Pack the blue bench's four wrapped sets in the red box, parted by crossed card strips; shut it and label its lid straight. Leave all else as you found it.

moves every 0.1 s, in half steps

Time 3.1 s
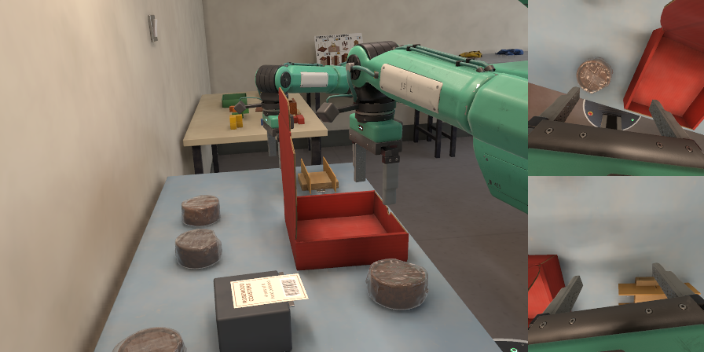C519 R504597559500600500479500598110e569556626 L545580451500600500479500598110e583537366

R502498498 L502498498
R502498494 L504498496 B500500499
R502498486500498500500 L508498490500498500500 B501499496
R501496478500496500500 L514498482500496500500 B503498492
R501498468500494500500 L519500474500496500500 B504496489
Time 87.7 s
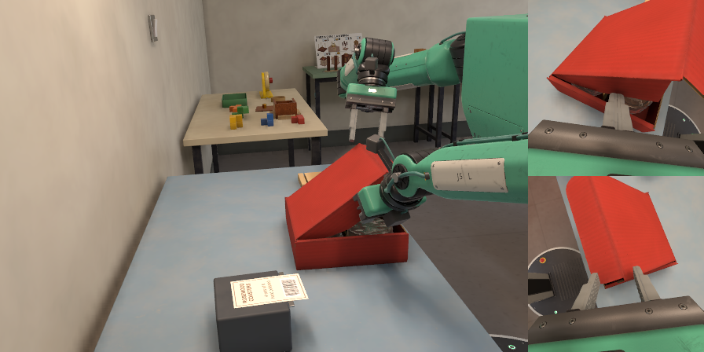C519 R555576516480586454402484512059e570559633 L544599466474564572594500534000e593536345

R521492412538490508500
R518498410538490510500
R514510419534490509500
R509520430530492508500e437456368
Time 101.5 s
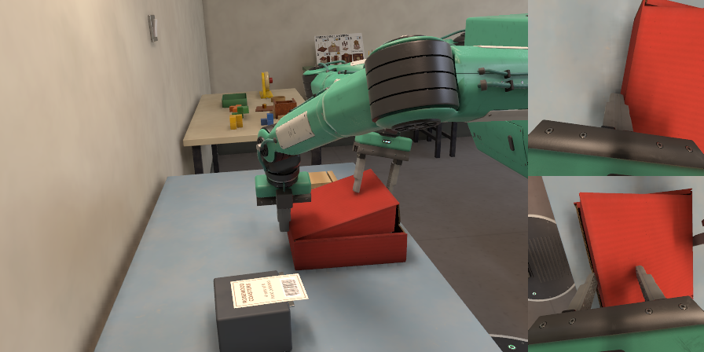C519 R553599494476596482403475497061e541553592 L506614490499597526600500504000e545525398

R498500500
R498502500
R498508500
R500514500
R510516500
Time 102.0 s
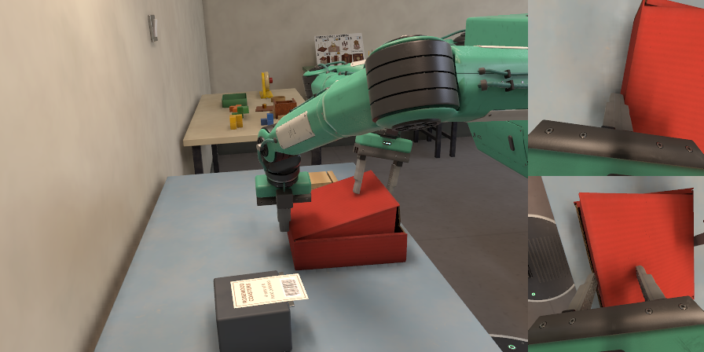C519 R553600494476595482403475497061e541554592 L506614490499597526600500504000e545525398

R518514501
R524508500
R524502500
hold
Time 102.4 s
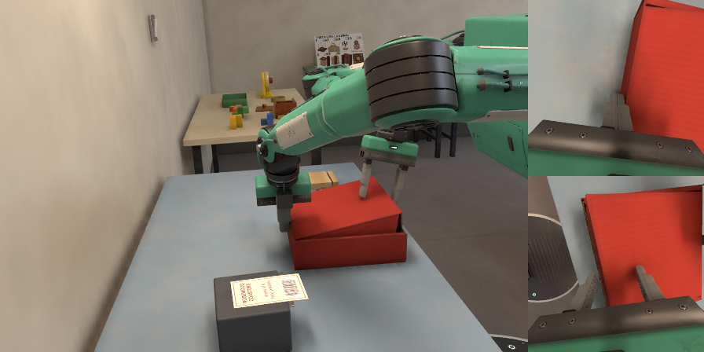C519 R557602494475595482403474497061e541555591 L506614490499597526600500504000e545525398

R506498501
hold
hold
R502500500
R504504499
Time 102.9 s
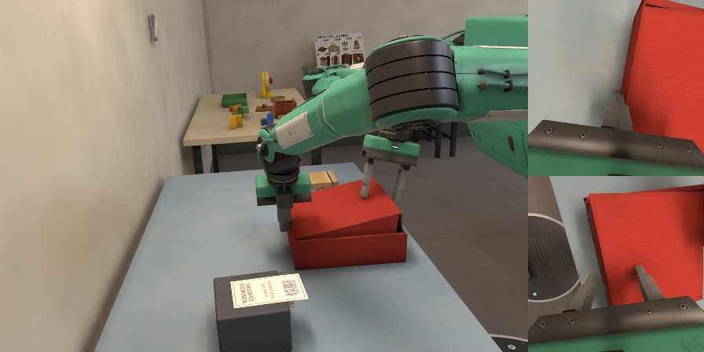C519 R558602494475595482403474497060e541555591 L506614490499597526600500504000e545525398

R504508499
R504512499
R502512500
R502512500
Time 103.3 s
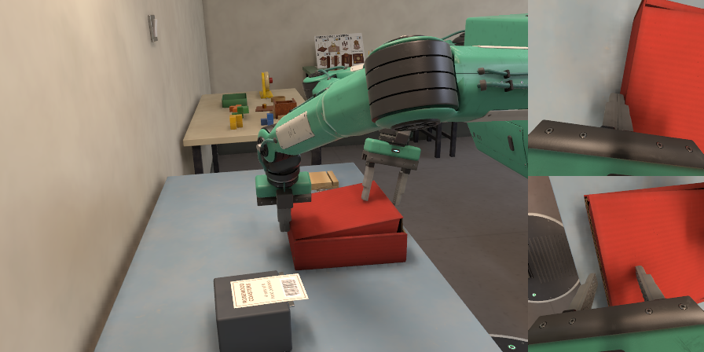C519 R558604494475595482403474497060e541557591 L506614490499597526600500504000e545525398

R502512500
R502512500
R502512500
R502512500
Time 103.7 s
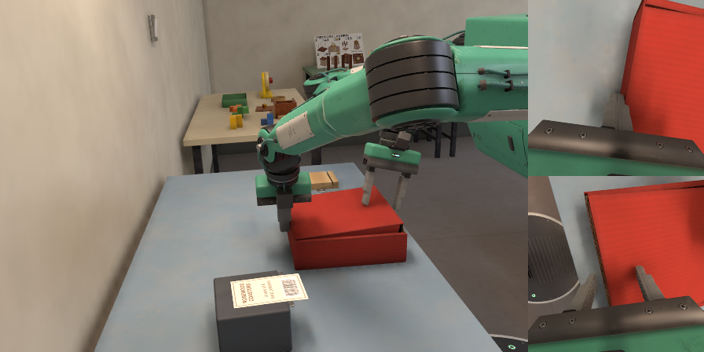C519 R558607494475595482403474497060e542558591 L506614490499597526600500504000e545525398

R502512500
R502512500
R502512500
R502512500
